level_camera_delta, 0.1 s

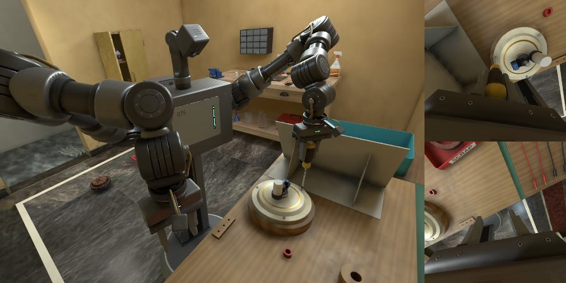R -98 387 289, 1 100 -1, -82 0 -57, 56. L 301 407 597, 0 100 1, -99 0 -17, 29. Base. Camera 634, -3 48 88, 100 7 0

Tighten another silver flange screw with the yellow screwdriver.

R500500499 L501504498499565500471 B500500500
